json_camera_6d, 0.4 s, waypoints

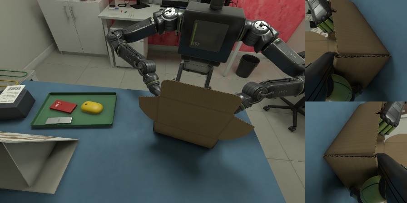R 26 67 675, -25 96 11, 93 27 -25, 6, tips 15 38 123, 20 58 125, 4 59 125, -13 60 122, -27 61 109. L 253 128 631, -21 97 10, 97 22 -11, 3, tips 14 -37 123, 21 -54 123, 5 -56 123, -12 -57 122, -28 -58 109. Base. Camera 1367, 4 -68 -73
{"right": {"position": [0.026, 0.067, 0.675], "rotation": [0.269, -0.038, 0.962, 0.929, 0.274, -0.249], "gripper": 0.006, "thumb": [0.015, 0.038, 0.123], "index": [0.020, 0.058, 0.125], "middle": [0.004, 0.059, 0.125], "ring": [-0.013, 0.060, 0.122], "little": [-0.027, 0.061, 0.109]}, "left": {"position": [0.253, 0.128, 0.631], "rotation": [0.125, -0.073, 0.990, 0.970, 0.218, -0.106], "gripper": 0.003, "thumb": [0.014, -0.037, 0.123], "index": [0.021, -0.054, 0.123], "middle": [0.005, -0.056, 0.123], "ring": [-0.012, -0.057, 0.122], "little": [-0.028, -0.058, 0.109]}, "base": [0.000, 0.000, 0.000]}

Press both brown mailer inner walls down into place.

{"right": {"position": [0.025, 0.067, 0.676], "rotation": [0.271, -0.034, 0.962, 0.928, 0.275, -0.252], "gripper": 0.000, "thumb": [0.017, 0.046, 0.120], "index": [0.020, 0.054, 0.124], "middle": [0.004, 0.056, 0.124], "ring": [-0.012, 0.058, 0.121], "little": [-0.027, 0.059, 0.109]}, "left": {"position": [0.251, 0.139, 0.643], "rotation": [0.097, -0.077, 0.992, 0.970, 0.229, -0.077], "gripper": 0.000, "thumb": [0.016, -0.051, 0.118], "index": [0.021, -0.050, 0.122], "middle": [0.004, -0.054, 0.123], "ring": [-0.012, -0.053, 0.120], "little": [-0.027, -0.056, 0.108]}, "base": [0.000, 0.000, 0.000]}
